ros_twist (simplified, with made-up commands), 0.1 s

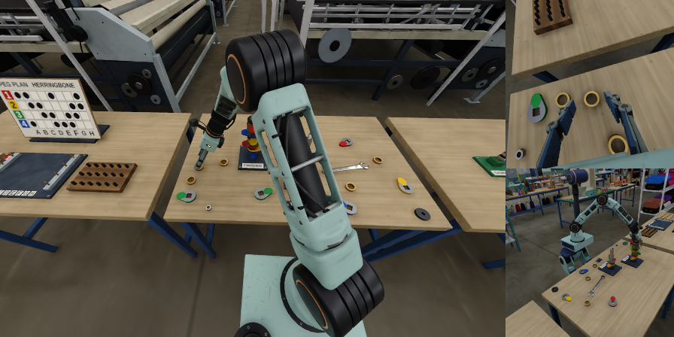R 491 402 914, -1 50 -87, 100 1 -1, 67. Base. Camera -5 139 1488, 62 3 -78, 5 -100 0

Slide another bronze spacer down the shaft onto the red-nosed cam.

twist: {linear: {x: 0.003, y: 0.008, z: -0.004}, angular: {x: 0.00, y: 0.00, z: 0.00}}
gripper: {position: 0.067}
cmd_vel: {linear: {x: 0.000, y: 0.000}, angular: {z: 0.00}}
